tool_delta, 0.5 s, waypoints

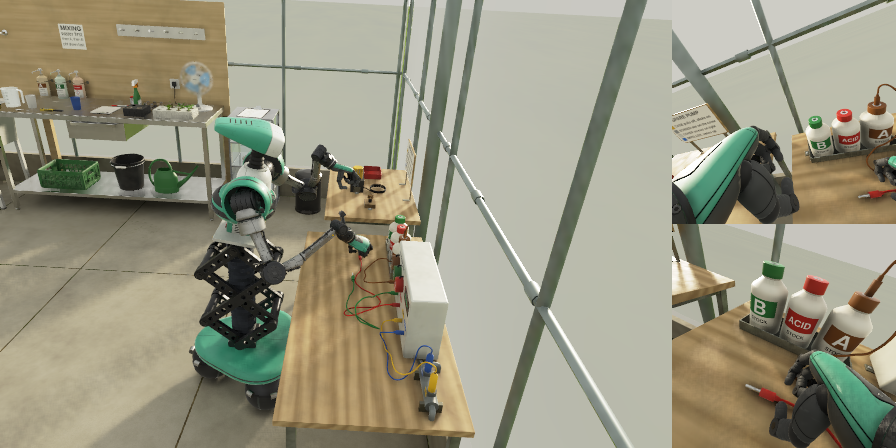R 156 1068 1813, 0 93 37, 100 -1 3, 14, tips 17 27 106, 17 67 107, 6 44 75, -10 40 66, -21 39 59. L 107 838 2008, 26 93 -26, -94 19 -27, 14, tips 18 -26 106, 17 -67 108, 7 -43 74, -10 -40 66, -22 -39 59. Base. Camera 1111, 2 45 89, 100 -5 0

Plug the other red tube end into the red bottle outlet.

R499504516501499500491t500503499i500498499m500500499r500499500l500501500 Lt500500500i500500500m500500500r500500500l500500500 B500500500
